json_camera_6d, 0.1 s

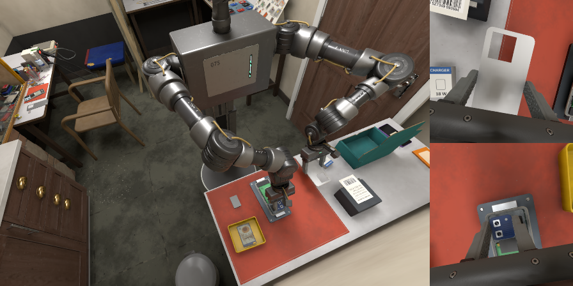R 283 271 868, 20 77 60, -93 35 -14, 35. L 445 111 901, 20 78 59, -93 34 -14, 75. Base. Camera 940, -9 -58 -81
{"right": {"position": [0.283, 0.271, 0.868], "rotation": [0.318, 0.530, -0.786, -0.928, 0.346, -0.142], "gripper": 0.035}, "left": {"position": [0.445, 0.111, 0.901], "rotation": [0.312, 0.520, -0.795, -0.929, 0.344, -0.140], "gripper": 0.075}, "base": [0.000, 0.000, 0.000]}

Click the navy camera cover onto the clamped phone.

{"right": {"position": [0.284, 0.275, 0.873], "rotation": [0.318, 0.529, -0.787, -0.927, 0.347, -0.141], "gripper": 0.024}, "left": {"position": [0.445, 0.111, 0.901], "rotation": [0.312, 0.520, -0.795, -0.929, 0.344, -0.140], "gripper": 0.064}, "base": [0.000, 0.000, 0.000]}
